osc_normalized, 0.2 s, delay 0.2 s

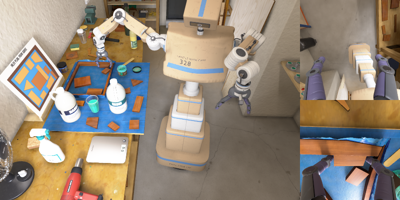R -60 -719 31, 0 0 -100, -16 99 0, 83, tips 0 -51 146, 0 48 147. L 469 199 284, 0 0 -100, 0 -100 0, 126, tips 0 75 146, 0 -74 147. Base. Camera 1206 -31 1056, -67 -17 -72, -22 98 -3

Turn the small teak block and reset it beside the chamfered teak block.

[0.001, -0.006, 0.019, 0.089, 0.021, 0.000, -0.32, 0.000, 0.000, 0.000, 0.000, 0.000, 0.000, -0.002, 0.001, 0.000, 0.000, 0.000, 0.000, -1.00, 0.000, 0.000, 0.000, 0.000, 0.000, 0.000, 0.000, 0.000, 0.000]
